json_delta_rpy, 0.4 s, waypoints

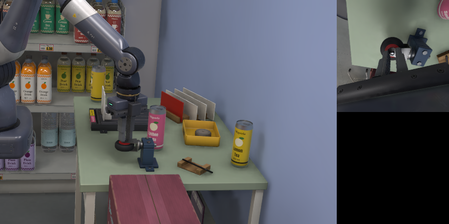R 450 -196 90, 0 0 -100, 87 49 0, 15. Base. Camera 264 -1683 712, 19 92 -34, 98 -17 8

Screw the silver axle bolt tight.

{"arm": {"position": {"x": -0.4, "y": -0.2, "z": 0.1}, "rotation": {"roll": 0.0, "pitch": 0.0, "yaw": 51.7}}, "base": {"forward": 0.0, "left": -0.1, "turn_left": 0.0}}
